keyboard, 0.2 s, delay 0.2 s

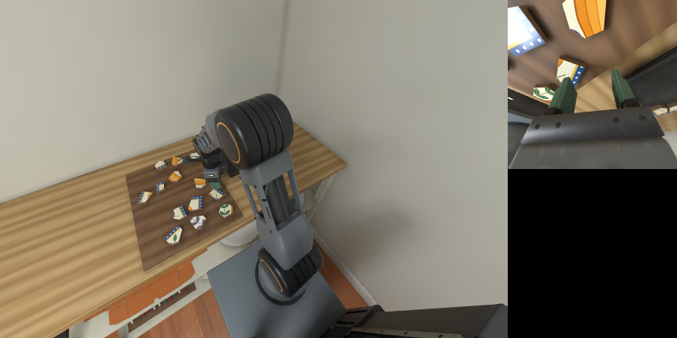R -148 584 440, 3 100 1, 0 -1 100, 58. Base. Camera 646, 0 76 64, 100 0 0

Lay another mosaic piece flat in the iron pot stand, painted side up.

> a17 f1 s50 q4
